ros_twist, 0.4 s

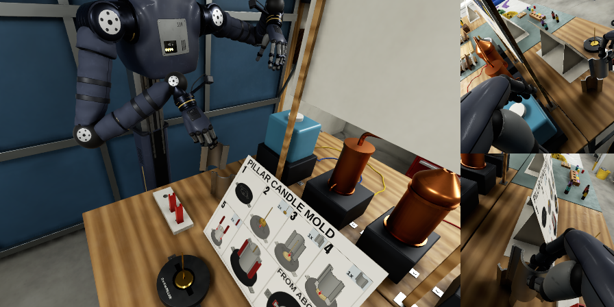R 402 -94 1086, 17 31 -94, 91 -42 3, 1, tips 15 39 124, 23 55 125, 6 56 126, -10 42 56, -22 41 51. L 361 241 1295, -13 -22 -97, -87 50 0, 96, tips 15 12 123, 21 -106 124, 4 -106 125, -13 -107 122, -28 -104 102. Base. Camera 860 -591 1511, -50 66 -56, 77 64 7

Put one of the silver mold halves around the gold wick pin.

right_twist: {linear: {x: 0.098, y: -0.132, z: 0.040}, angular: {x: -0.03, y: -0.07, z: -0.71}}
right_gripper: {position: 0.000}
right_thumb: {thumb_x: 0.000, thumb_y: 0.000, thumb_z: 0.000}
right_index: {index_x: 0.000, index_y: 0.000, index_z: 0.000}
right_middle: {middle_x: 0.000, middle_y: 0.000, middle_z: 0.000}
right_ring: {ring_x: 0.000, ring_y: 0.000, ring_z: 0.000}
right_little: {little_x: 0.000, little_y: 0.000, little_z: 0.000}
left_twist: {linear: {x: 0.000, y: 0.000, z: 0.000}, angular: {x: 0.00, y: 0.00, z: 0.00}}
left_gripper: {position: 0.096}
left_thumb: {thumb_x: 0.000, thumb_y: 0.000, thumb_z: 0.000}
left_index: {index_x: 0.000, index_y: 0.000, index_z: 0.000}
left_middle: {middle_x: 0.000, middle_y: 0.000, middle_z: 0.000}
left_ring: {ring_x: 0.000, ring_y: 0.000, ring_z: 0.000}
left_little: {little_x: 0.000, little_y: 0.000, little_z: 0.000}
cmd_vel: {linear: {x: 0.000, y: 0.000}, angular: {z: 0.000}}
